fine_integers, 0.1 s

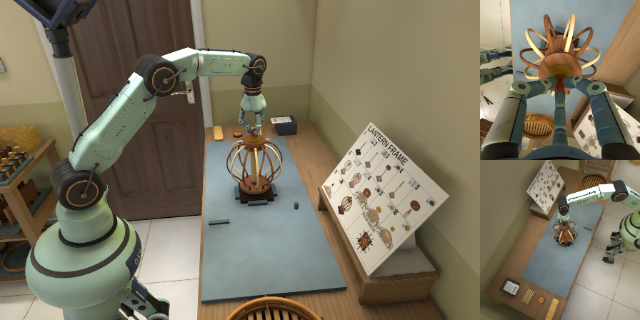R 523 327 316, 0 1 -100, 96 -27 0, 11, tips 0 -14 145, 11 7 145, -12 7 145. Base. Camera 408 -765 851, 4 85 -52, 100 -8 -5
52308,32673,31600,-24956,-18977,-56,1086,0,-1363,14513,1126,691,14520,-1159,683,14507,0,0,0

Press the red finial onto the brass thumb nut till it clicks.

52419,32749,31300,-24958,-18979,29,1691,0,969,13075,-1771,-1024,12217,1719,-1020,12253,6,-2,1
